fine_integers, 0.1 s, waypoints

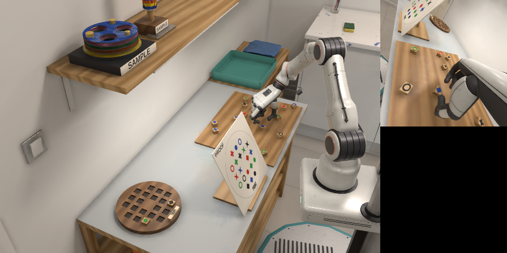R 364 -438 813, 1 0 -100, 81 58 1, 27, tips 23 33 155, 23 100 157, 9 62 105, -14 58 94, -30 55 85. Base. Camera 368 1173 1971, 18 -78 -60, -98 -22 -2
36394,-43840,81261,14315,27865,79,2706,2307,3259,15478,2332,9991,15680,859,6199,10526,-1421,5758,9357,-3017,5539,8480,0,0,0

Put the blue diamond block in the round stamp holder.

36112,-43993,80695,14332,27908,-62,2710,2315,3266,15478,2323,9990,15673,855,6200,10538,-1426,5756,9368,-3042,5539,8427,-18,45,-1
